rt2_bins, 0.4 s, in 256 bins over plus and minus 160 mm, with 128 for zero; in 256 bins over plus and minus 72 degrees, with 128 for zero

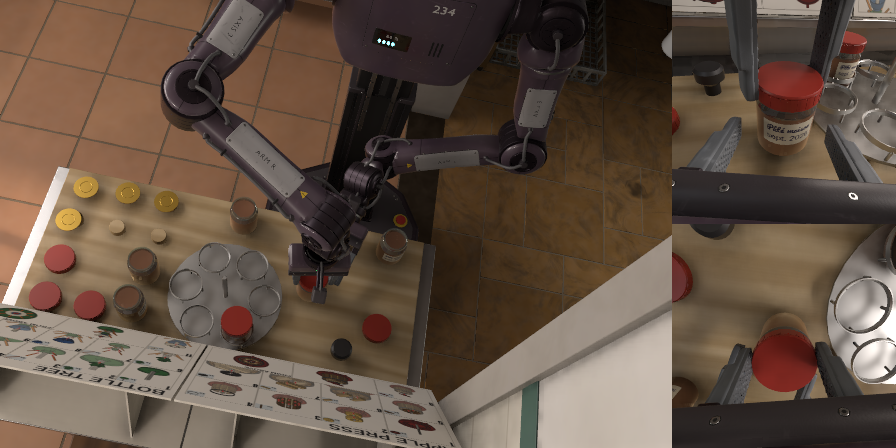R 466 -77 982, 0 0 -100, 21 -98 0, 58. L 431 -69 942, 90 -25 -34, -27 -96 0, 79. Base. Camera 953 -112 2227, -44 4 -90, -17 98 13

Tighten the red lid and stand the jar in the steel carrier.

0 142 101 151 128 128 134 151 77 155 169 128 128 111 72 128 128 128
